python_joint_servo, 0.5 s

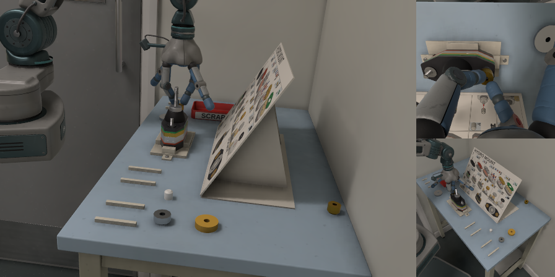R joints -76 95 21 101 1 58 -42, 468 28 110, 0 -1 -100, 93 37 0, 7, tips 0 -13 159, 124 0 138, 0 14 160, -124 0 138. Torso joints 595. Base. Camera 188 -1010 430, 31 88 -37, 95 -31 7
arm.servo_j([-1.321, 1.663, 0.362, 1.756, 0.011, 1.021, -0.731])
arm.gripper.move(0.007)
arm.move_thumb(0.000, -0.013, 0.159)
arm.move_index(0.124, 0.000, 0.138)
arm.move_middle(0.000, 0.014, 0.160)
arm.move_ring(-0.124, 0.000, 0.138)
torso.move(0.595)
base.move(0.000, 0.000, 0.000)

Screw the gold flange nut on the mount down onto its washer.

arm.servo_j([-1.307, 1.649, 0.364, 1.763, 0.007, 1.017, 0.348])
arm.gripper.move(0.000)
arm.move_thumb(0.000, -0.001, 0.152)
arm.move_index(0.116, 0.000, 0.145)
arm.move_middle(0.000, -0.005, 0.148)
arm.move_ring(-0.116, 0.000, 0.145)
torso.move(0.592)
